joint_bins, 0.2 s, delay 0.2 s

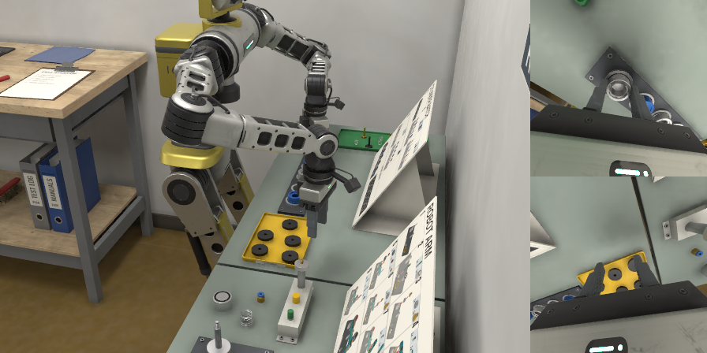R joints 102 80 -121 115 -97 72 -131, 351 -371 92, 0 0 -100, -23 -97 0, 52. L joints 51 41 -82 129 55 -93 112, 278 116 37, 0 -1 -100, 46 -89 1, 39. Torso joints 436. Base. Camera 476 -1458 821, -19 85 -48, 98 21 -1

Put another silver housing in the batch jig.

128 128 128 128 128 128 128 120 128 128 128 128 128 128 128 0 128 128 128 128
